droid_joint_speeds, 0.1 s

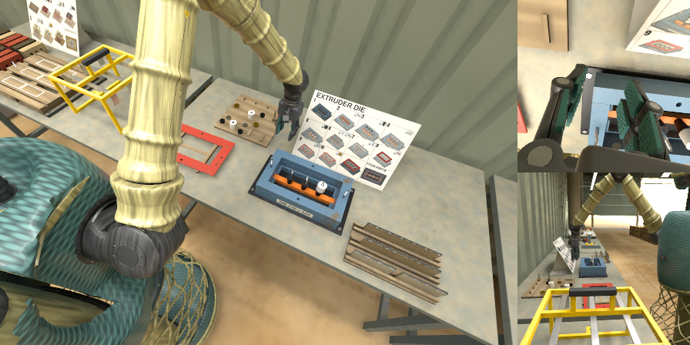R joints 142 -1 -28 109 27 -40 -22, 664 -455 160, -1 -1 -100, -38 -93 1, 49. Torso joints 649. Base. Camera -53 -471 863, 57 9 -82, 23 -97 5

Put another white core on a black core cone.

[-0.23, -0.24, 0.15, -0.28, 0.17, -0.13, 0.39, 0.55, -0.005, 0.000, 0.000, 0.00]
